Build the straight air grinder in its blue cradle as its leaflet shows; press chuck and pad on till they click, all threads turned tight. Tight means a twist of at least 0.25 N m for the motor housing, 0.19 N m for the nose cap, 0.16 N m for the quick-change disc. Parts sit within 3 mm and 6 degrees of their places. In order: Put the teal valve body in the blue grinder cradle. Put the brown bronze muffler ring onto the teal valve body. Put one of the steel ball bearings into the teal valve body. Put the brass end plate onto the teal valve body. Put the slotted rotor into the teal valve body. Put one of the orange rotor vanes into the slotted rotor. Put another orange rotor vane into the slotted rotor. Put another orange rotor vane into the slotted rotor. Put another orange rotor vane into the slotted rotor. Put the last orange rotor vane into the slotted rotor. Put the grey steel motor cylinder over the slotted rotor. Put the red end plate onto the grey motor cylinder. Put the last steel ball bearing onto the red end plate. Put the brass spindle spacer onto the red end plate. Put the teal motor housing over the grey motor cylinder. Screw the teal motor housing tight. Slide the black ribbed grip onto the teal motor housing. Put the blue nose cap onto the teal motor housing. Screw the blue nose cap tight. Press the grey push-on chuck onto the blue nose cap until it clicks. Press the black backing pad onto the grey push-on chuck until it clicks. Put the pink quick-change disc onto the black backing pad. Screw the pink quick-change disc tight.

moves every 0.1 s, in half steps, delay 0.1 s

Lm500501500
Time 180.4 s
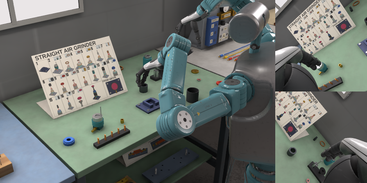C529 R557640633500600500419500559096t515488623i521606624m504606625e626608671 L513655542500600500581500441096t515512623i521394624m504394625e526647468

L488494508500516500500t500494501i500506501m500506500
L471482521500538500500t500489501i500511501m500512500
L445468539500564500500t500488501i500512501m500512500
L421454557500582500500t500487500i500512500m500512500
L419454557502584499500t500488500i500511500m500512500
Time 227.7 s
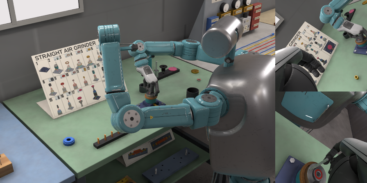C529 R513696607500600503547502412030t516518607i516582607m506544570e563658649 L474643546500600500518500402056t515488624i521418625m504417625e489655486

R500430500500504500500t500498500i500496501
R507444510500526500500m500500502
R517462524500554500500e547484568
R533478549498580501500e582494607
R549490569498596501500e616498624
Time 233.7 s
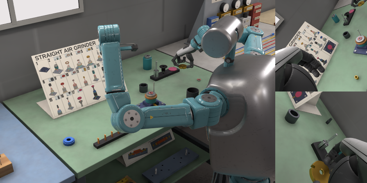C529 R554692665501600501402501519023t516521607i517573607m506544563e643655686 L474643546500600500518500402056t515488624i521418625m504417625e489655486

R425462401498400501500
R425464399498400501500
R424466397498400501500
R426470399498400501500
R428474402498398501500e346496458
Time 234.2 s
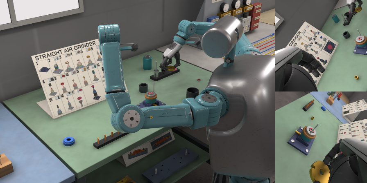C529 R535683639501600501424502435024t516521607i516573607m506545563e610651684 L474643546500600500518500402056t515488624i521418625m504417625e489655487

R429478406498398501500e344498437
R431482408499398502500e346498416
R437492412501398502500e354500395
R441500421501400502500e367498374
R455510438501410502500e393498375
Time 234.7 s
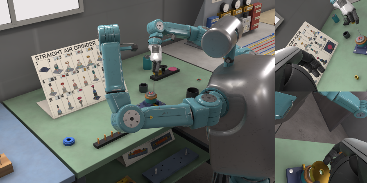C529 R518679615501600500507500400024t516521607i516573607m506545563e572651660 L474643546500600500518500402056t515488624i521418625m504417625e489655486

R472522460500426500500e428498396
R486522481501452502500e461496437
R494510493501478502500
hold
R501500502
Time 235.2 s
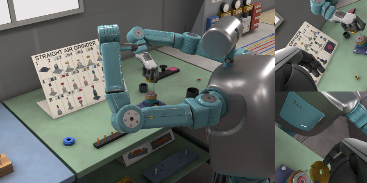C529 R513682607501600499551499414024t516521607i516573607m506545563e562650645 L474643546500600500518500402056t515488624i521418625m504417625e489655486

hold
hold
R496510495501500498500
R493522490503500497500e491502484
R493538492e494506493
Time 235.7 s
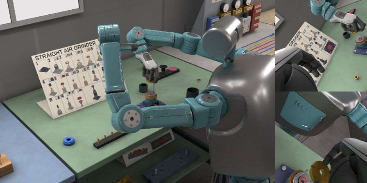C529 R512684607502600500551499414024t516521607i516573607m506545563e561651644 L474643546500600500518500402056t515488624i521418625m504417625e489655486

R498546499e500514506
R501554502e500524513
R500550500e501526510
R500532500e497516505
hold
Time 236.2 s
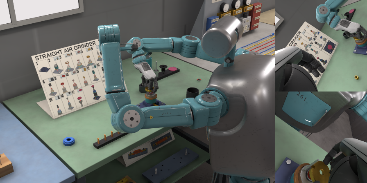C529 R512696606502600501551500414024t516521607i516573607m506545563e561656645 L474643546500600500518500402056t515488624i521418625m504417625e489655486

hold
hold
hold
hold
R502500501498500499500
R505500503
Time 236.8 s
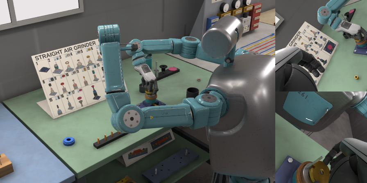C529 R512697606502600500551499414024t516521607i516573607m506545563e561656646 L474643546500600500518500402056t515488624i521418625m504417625e489655486

R507502502
R507502502499502498500
R504504501
R500508500
R500510500
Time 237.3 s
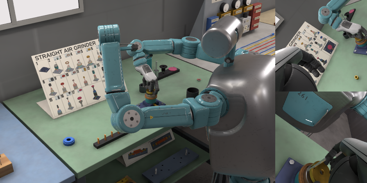C529 R513698607503600500550498414024t516520607i517573607m506545563e562657647 L474643546500600500518500402056t515488624i521418625m504417625e489655486

R500510500
R500508500
R500508500
hold
R500504500
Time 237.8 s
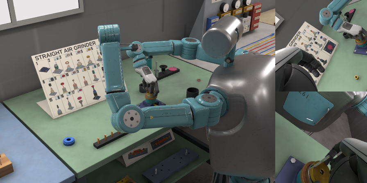C529 R513699607503600500550498414023t516521606i517573607m506545563e562658647 L474643546500600500518500402056t515488624i521418625m504417625e489655486

R500500500
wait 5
R499500498t501506499i501494498
R499498498t500501500i500499500
Rt500499500i500501500
Rt499498500i500501500
Rt499498500i500502500
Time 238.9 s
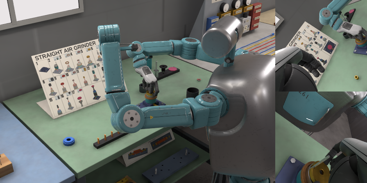C529 R513699607503600500550498414025t516519607i516575608m506545563e562658647 L474643546500600500518500402056t515488624i521418625m504417625e489655486

Rt499498500i500502500
Rt499494503i499505503m500499504
R500496500t499494504m500500506
R500472500t500496502m500500506
R500444500t501500500m500500506e502458491
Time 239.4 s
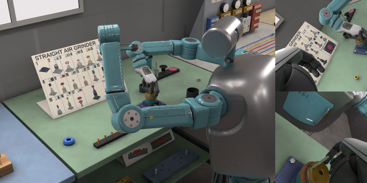C529 R513698607503600500550498414034t514513610i516580610m506544568e562657647 L474643546500600500518500402056t515488624i521418625m504417625e489655486

R500430500m500499505e500448487
R500432500e499454484
R500458500m500500502e499478490
hold
hold
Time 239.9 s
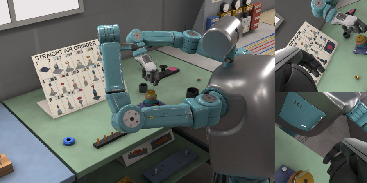C529 R513684607503600500550498414034t516513609i515580611m506544574e562648644 L474643546500600500518500402056t515488624i521418625m504417625e489655486

hold
R500500500
Rt500499501i500501502m500500501
Rt501496507i501507508m499501512
Rt501488513i502516513m498513534
Rt501480513i504521511m499543547
Rt498480506i507516504m501557536
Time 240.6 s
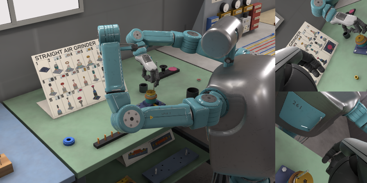C529 R513684607503600500550498414052t517505620i516594622m505549600e562648644 L474643546500600500518500402056t515488624i521418625m504417625e489655486

Rt500487500i506507500m502547515
Rt499494499i504501500m502525502
Ri502503499
Rm500504500
Rt500501500i500499500m500500499
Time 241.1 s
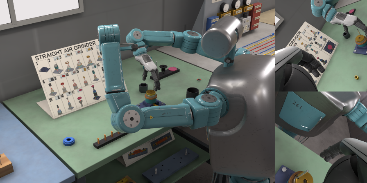C529 R513684607503600500550498414096t515488623i524604625m507606626e562648644 L474643546500600500518500402056t515488624i521418625m504417625e489655486

R501488510500518500500t500506501i500494500m500494499
R504474522500542500500t500512501i500489500m500489500
R508466550499570502500t500515501m500487500e564480590
R512468576499592502500t500514500i500490499m500487500e593476610
R515476600498604501500t500513500i500488500m500488500e616478612
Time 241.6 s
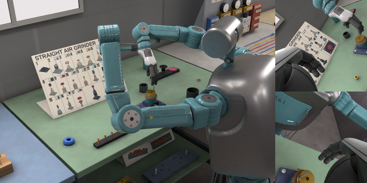C529 R514678616502600499507499400072t516504624i523590625m507591625e574645661 L474643546500600500518500402056t515488624i521418625m504417625e489655486

R518486609500608500500t500514500i500488500m500488500e622478596
R517492616500608500500t500512500i500489500m500488500e624478576
R518496618500608500500t500504500i500495500m500495500e617482557
R518500620500606500500t500502500i500496500m500495500e612480542
R518506620500606500500t500499500i500499500m500499500e599472523
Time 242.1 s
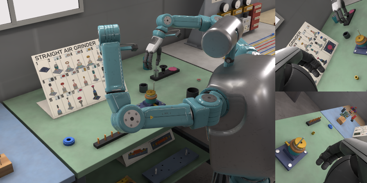C529 R518677646501600499421500439045t516517624i523576625m507577625e604639679 L474643546500600500518500402056t515488624i521418625m504417625e489655486

R517506616500606500500t500506499i500497499m500496499
R517510614500608500500t500502500i500499500m500499500
R515516608502608499500t500505500i500497500m500497500
R515520600501608498500t500499501i500501501m500501501e515468487
R510520578501594498500m500500501e495470485
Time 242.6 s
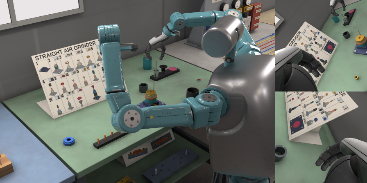C529 R522680675500600499405500530038t516521624i523573625m507574625e618632680 L474643546500600500518500402056t515488624i521418625m504417625e489655486

R505520553502576499500m500501500e480480487
R502514527504548499500t500499500e481492493
R502506508504522499500e487500498
Re494502500
hold
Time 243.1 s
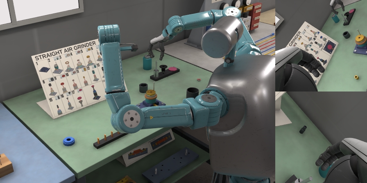C529 R523683683499600500423500564041t515519625i523575626m507575625e616630678 L474643546500600500518500402056t515488624i521418625m504417625e489655486

hold
R498528499499500498500
R498556501
R500574500
R502574499e490522507
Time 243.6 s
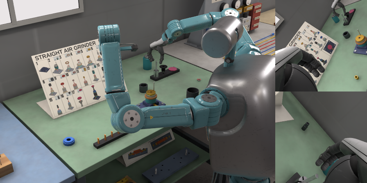C529 R523692682500600500423500564042t515519625i523575626m507575625e614634680 L474643546500600500518500402056t515488624i521418625m504417625e489655486

R502568499
R499556498
R500534500
hold
hold
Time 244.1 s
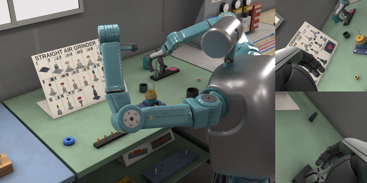C529 R523704682500600500423500564042t515519625i523575626m507575625e612638681 L474643546500600500518500402056t515488624i521418625m504417625e489655487

hold
Rt500507500i500493500m500495500
Rt500512500i500488500m500489500
Rt500513500i500486500m500488500
Rt500511500i500493500m500488500
Rt500501499i500497499m500499500
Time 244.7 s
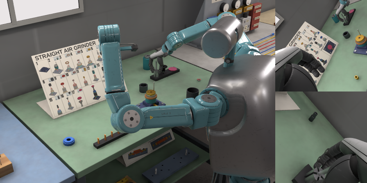C529 R523704682500600500423500564022t515527626i524564627m507565626e613638681 L474643546500600500518500402056t515488624i521418625m504417625e489655487

Rt501511496i499493497m500497497
Rt502521492i498489496m499493495
Rt503528490i498486495m499489495
R499494498t503526491
R500482500m500489496
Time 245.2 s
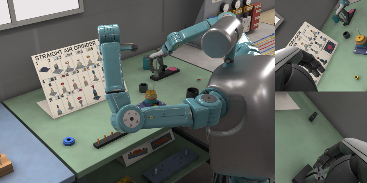C529 R523704682500600500423500564020t515529624i524563626m506564625e613638681 L474643546500600500518500402056t515488624i521418625m504417625e489655487

R499468496
R498458492
R495446470
R491434440e489456478
R486430410e474448468
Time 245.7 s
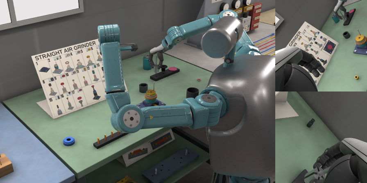C529 R522692676500600500423500564020t515529624i524563625m507564625e612632679 L474643546500600500518500402056t515488624i521418625m504417625e489655487

R485432398e466448462
R486440394e463452459
R484444390e459452454
R484448388e456454448
R483452386e454456443
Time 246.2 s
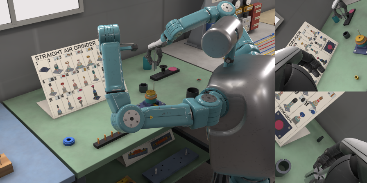C529 R518676648500600500423500564020t515529624i524563625m507564625e602619667 L474643546500600500518500402056t515488624i521418625m504417625e489655486

R483456386e452466441
R483460384e444482445
R483470384
R483482384e436496439
R487498400e443504448
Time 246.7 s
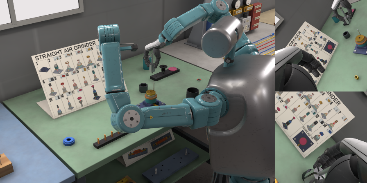C529 R514667617500600500423500564020t515529624i524563625m507564625e588613651 L474643546500600500518500402056t515488624i521418625m504417625e489655487

R492520429
R495526462
hold
hold
Rt504526490i497486495
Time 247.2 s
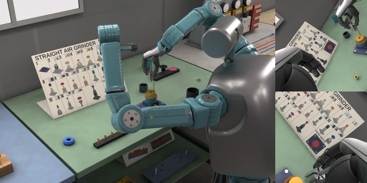C529 R513671607500600500423500564020t515529624i524563625m507564625e582615646 L474643546500600500518500402056t515488624i521418625m504417625e489655486

hold
R500500500
R499504498502506499500
R499512496502512501500
R499528498
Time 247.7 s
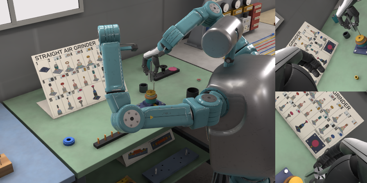C529 R513672607500600501426499567020t515530624i524564626m507565625e581615645 L474643546500600500518500402056t515488624i521418625m504417625e489655486

R500542500
R500552500
R500550500
R500532500
hold
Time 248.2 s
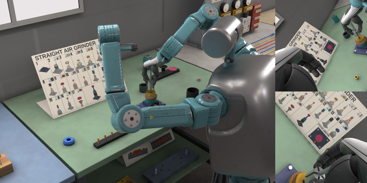C529 R513683607500600501426499568020t516530624i524564626m507565625e577619645 L474643546500600500518500402056t515488624i521418625m504417625e489655486

hold
hold
R502500499
R502504499502500501500
R502508499
R502510499
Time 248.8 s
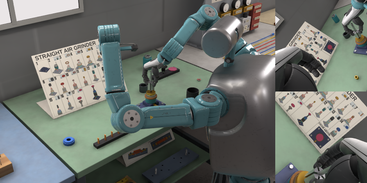C529 R513684607499600502426498568020t516530624i524564626m507565625e577619645 L474643546500600500518500402056t515488624i521418625m504417625e489655486

R500510500
R500510500
R499510498e499498496
R501510498
R500506500
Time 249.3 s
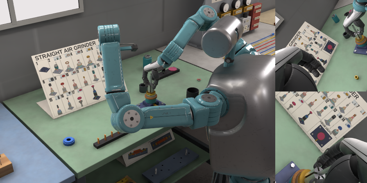C529 R513687607499600502426498568020t516530624i524564626m507565625e576619645 L474643546500600500518500402056t515488624i521418625m504417625e489655486

R501504502
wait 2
Lt500501500i500499500m500501500
Lt500506501i499493501m500512495
Lt500514501i497486501m501530480
Lt500520499i495481499m501535462
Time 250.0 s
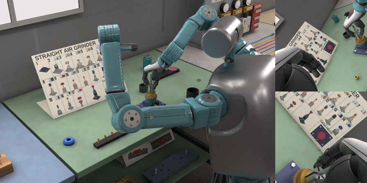C529 R513688607499600502426498567020t516530624i524564626m507565625e576619645 L474643546500600500518500402058t515492625i520413626m504426622e489655486

Lt500517498i496485498m501524460
Rt503525491i498485495m499488495 Li498492498m500509472
Lt500504499i499497499m501502487
Lm501500494
hold
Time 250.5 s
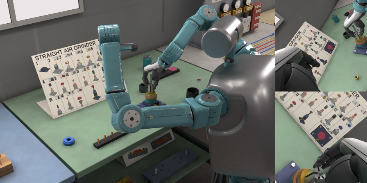C529 R513688607499600502426498568020t516530624i524564626m506565625e576619645 L474643546500600500518500402071t515512623i516395624m506456576e489655486

Rt502513497i498492498m500494498 L500500500500504500500t500495501i499506501
R500500500t500499500i499500500m500499500 L502502501500510500500t500490501i499511501
Ri500501500m500501500 L503510503500518500500t500488501i500512501e504498491
Rt500499500i500502500m500502500 L506522505500524500500t500487500i500512500e507502481
Rt500499500i500502500m500502500 L508534506500528500500t500488500i500513500e506508479
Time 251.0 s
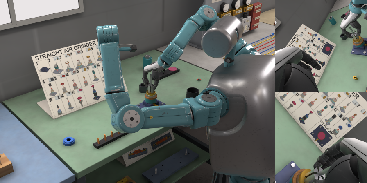C529 R513688607499600502426498568023t515527624i524565626m506566625e576620645 L475645546500600500508500400054t515501625i515407625m506456574e490655485

Rt500498500i500502500m500503500 L510546507500532500500t500488500i500513500e506516479
Rt500492500i500509500m500509500 L511552509500532500500t500487500i500513500
Rt500487500i500513500m500514500 L512554507500532500500t500489500i500512500
R500486500t500486500i500514500m500514500 L513556509500530500500t500491500i500512500
R500460500i500508499m500508500 L511558509500530500500t500491500i500512500
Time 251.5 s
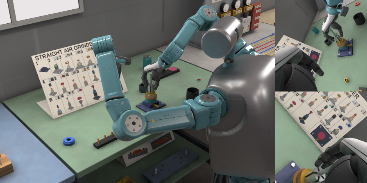C529 R513687607499600502426498567045t515518625i524577626m506578625e577619645 L478657548500600500480500402026t515482625i515427625m506456574e491661481

R499436498 L510556507500528500500t500491500i500505500
R499424498500498500500e523470493 L510556507500528500500t500490500i500505500
R504422505500494500500 L510556507500528500500t500494498i501508498m500500499
R511424516500490500500 L510556507499528498500t500499500i500502500m500501500
R527432536500480500500e540502553 L511556509499528498500t500498499i500502499
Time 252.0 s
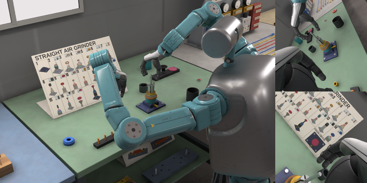C529 R514670608499600502424498565057t515511624i524582625m506583625e583613646 L480672550500600500456500410007t515470624i516440625m506456574e492667480

R549438567499472498500e568516589 L511556509500528500500t501487497i502511497m500500498
R569446592499466498500e595522603 L511556509500528500500t500500501i500499501m500499500
R577450600499466498500e612528598 L510556507500526500500t500499500i500501500
R578456602500468500500e613538586 L508552506500526500500t499505502i498493502m500500502
R578462602499468498500e613546573 L506546505500524500500i499496501
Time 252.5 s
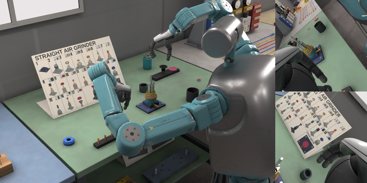C529 R529655628499600501410498543057t515511624i524582625m506583625e607620670 L483687552500600500435500424003t515467624i516442624m507456574e492673481

R578464604499468498500e609552560 L506536505500520500500
R579466606499468498500e601556545 L504528501500516500500
R579470606499468498500e593556533 L500518500500512500500
R579472606501468498500e583550521
R582476607501466498500e573548514
